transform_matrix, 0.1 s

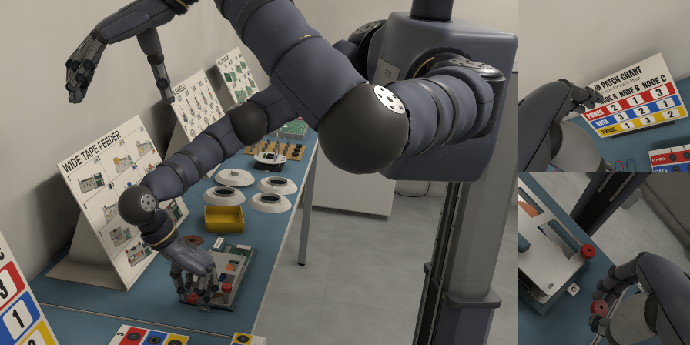R 452 37 51, 0 0 -100, -100 6 0, 13, tips 15 33 124, 24 61 125, 6 61 125, -10 40 60, -21 41 54. L 560 254 502, 0 0 -100, -100 0 0, 96, tips 15 12 123, 21 -106 124, 4 -106 125, -13 -107 122, -28 -104 102. Base. Camera 475 1068 699, -12 -93 -35, -99 10 7
right matrix: -0.055 -0.998 0.002 0.452 -0.998 0.055 0.004 0.037 -0.004 -0.002 -1.000 0.051; gripper: 0.013; thumb: 0.015 0.033 0.124; index: 0.024 0.061 0.125; middle: 0.006 0.061 0.125; ring: -0.010 0.040 0.060; little: -0.021 0.041 0.054
left matrix: 0.000 -1.000 -0.001 0.560 -1.000 0.000 0.000 0.254 0.000 0.001 -1.000 0.502; gripper: 0.096; thumb: 0.015 0.012 0.123; index: 0.021 -0.106 0.124; middle: 0.004 -0.106 0.125; ring: -0.013 -0.107 0.122; little: -0.028 -0.104 0.102
base: 0.000 0.000 0.000

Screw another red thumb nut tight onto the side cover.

right matrix: 0.298 -0.955 0.000 0.452 -0.955 -0.298 0.004 0.014 -0.004 -0.001 -1.000 0.075; gripper: 0.000; thumb: 0.017 0.051 0.117; index: 0.023 0.052 0.122; middle: 0.006 0.051 0.121; ring: -0.010 0.041 0.057; little: -0.021 0.040 0.053
left matrix: 0.000 -1.000 0.002 0.560 -1.000 0.000 0.000 0.254 0.000 -0.002 -1.000 0.503
